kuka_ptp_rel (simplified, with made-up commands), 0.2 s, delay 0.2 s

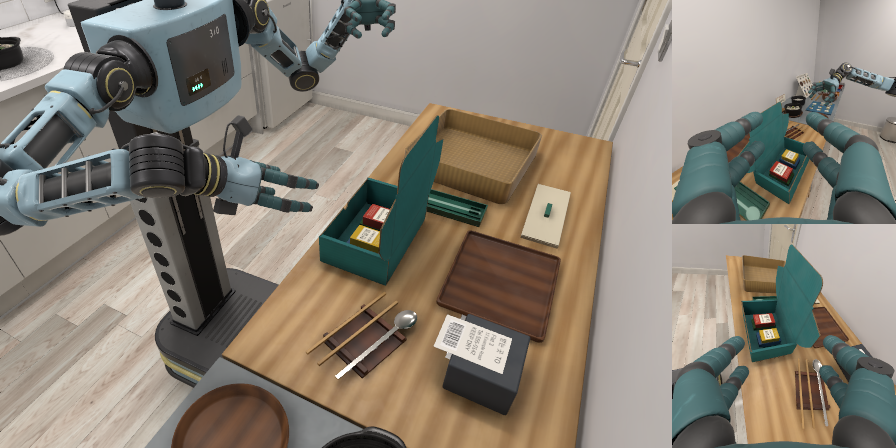R joints 3 73 10 112 -62 64 -149, 475 -263 291, 40 75 -52, 91 -34 21, 82, tips 19 -49 131, 19 49 131, -19 49 131, -19 -49 131. L joints 8 36 31 127 -69 77 -123, 418 226 406, 46 -88 -7, -89 -46 -4, 44, tips 19 30 131, 19 -30 131, -19 -30 131, -19 30 131. Torso joints 750. Base. Camera 810 -779 730, -33 69 -65, 90 43 0

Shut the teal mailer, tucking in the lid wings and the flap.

R: PTP_REL {A1 8.80, A2 -2.98, A3 -9.42, A4 -3.34, A5 -2.83, A6 0.14, A7 -0.51}
R: GRIP(50.0)
R: SET_thumb({thumb_x 0.0, thumb_y 7.6, thumb_z 0.1})
R: SET_index({index_x 0.0, index_y -6.5, index_z 0.1})
R: SET_middle({middle_x 0.0, middle_y -7.1, middle_z 0.2})
R: SET_ring({ring_x 0.0, ring_y 6.1, ring_z 0.2})
L: PTP_REL {A1 3.08, A2 1.49, A3 -7.16, A4 -5.76, A5 -3.13, A6 0.02, A7 -5.62}
L: GRIP(26.8)
L: SET_thumb({thumb_x 0.0, thumb_y -3.5, thumb_z 1.0})
L: SET_index({index_x 0.0, index_y -0.6, index_z 1.9})
L: SET_middle({middle_x 0.0, middle_y -0.6, middle_z 1.9})
L: SET_ring({ring_x 0.0, ring_y -0.4, ring_z 1.9})
